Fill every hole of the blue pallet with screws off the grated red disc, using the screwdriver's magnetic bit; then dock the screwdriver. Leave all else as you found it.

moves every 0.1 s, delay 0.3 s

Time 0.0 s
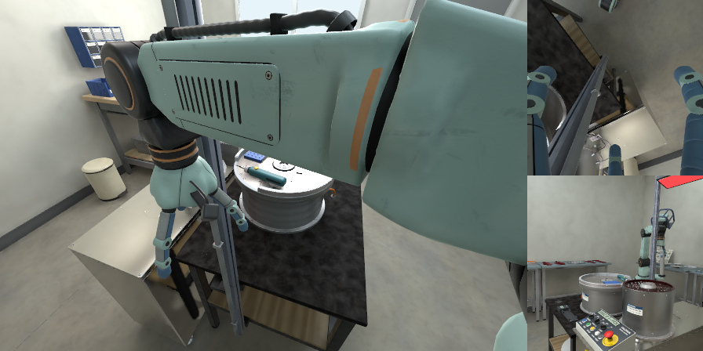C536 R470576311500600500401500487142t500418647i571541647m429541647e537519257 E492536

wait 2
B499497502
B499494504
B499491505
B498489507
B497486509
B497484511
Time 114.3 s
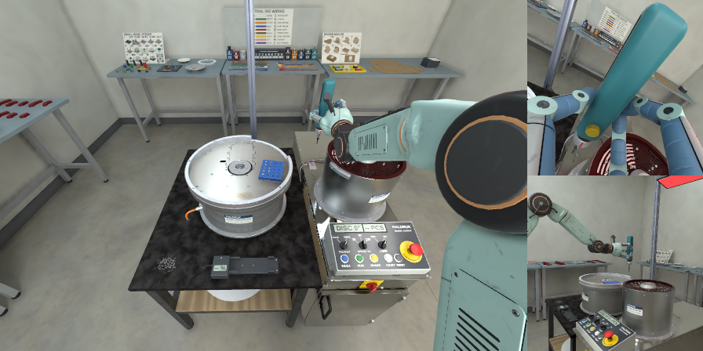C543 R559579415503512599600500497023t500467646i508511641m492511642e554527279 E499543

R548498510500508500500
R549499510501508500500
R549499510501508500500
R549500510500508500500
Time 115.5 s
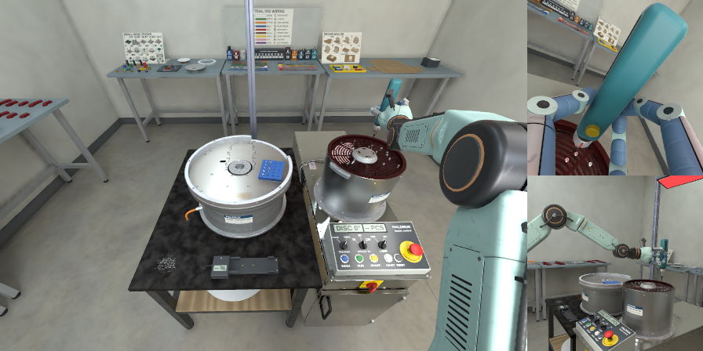C543 R614585426530512595595500470023t500467646i508511641m492511642e569541293 E499543

R500499500
R500500500
R499506500
R499511500
R499511500
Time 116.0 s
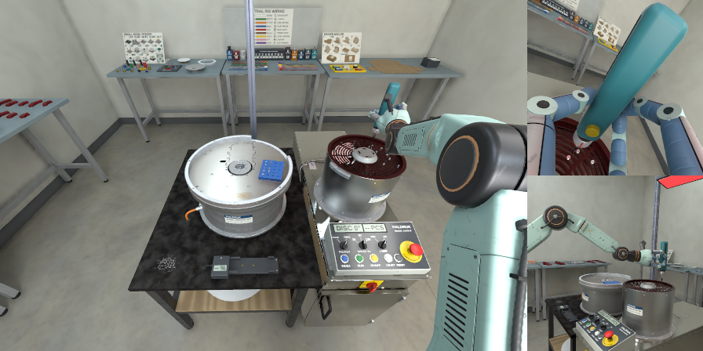C543 R613587426530512595595500470023t500467646i508511641m492511642e569541294 E499543

R500508500
R500505500
R500503500
hold
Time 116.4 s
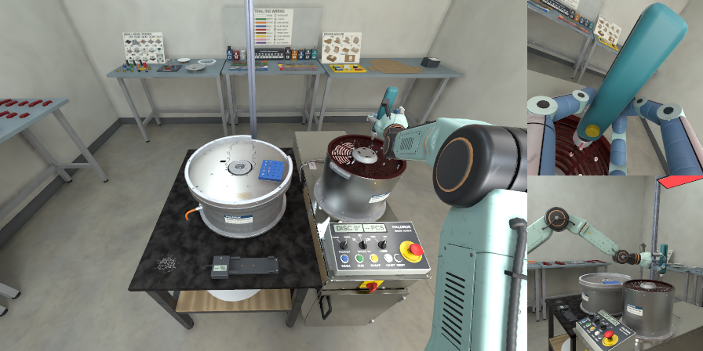C543 R613591426530512595595500470023t500467646i508511641m492511642e570543295 E499543

hold
R500498500
R500492500
R500481500
R497472499
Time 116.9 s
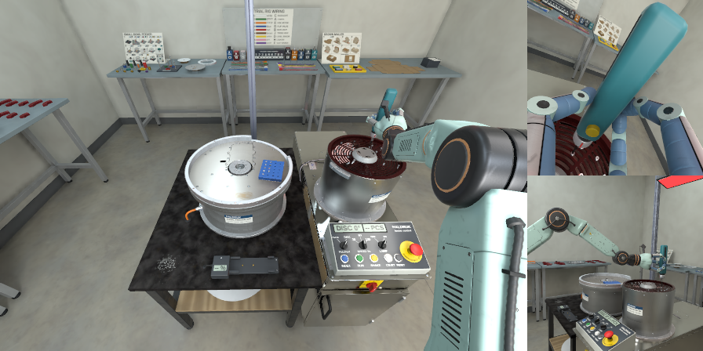C543 R613592426530512595595500470023t500467646i508511641m492511642e570543296 E499543

R484470495500498500500
R470472491500496500500
R458483488501495500500
R451493487501494500500
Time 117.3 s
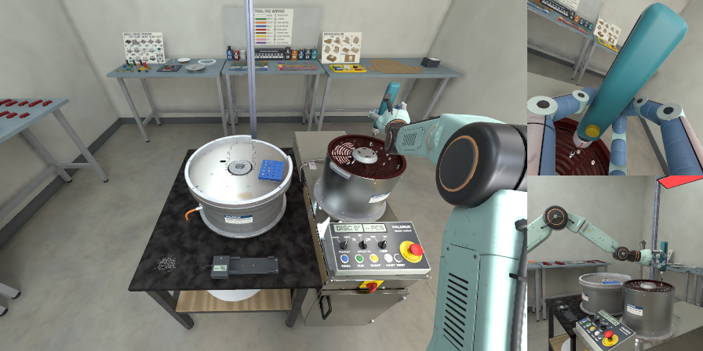C543 R612584426529512595595500470023t500467646i508511641m492511642e568539291 E499543

R448498487500492500500
R448499486500492500500
R449500486500492500500
R448500486500492500500
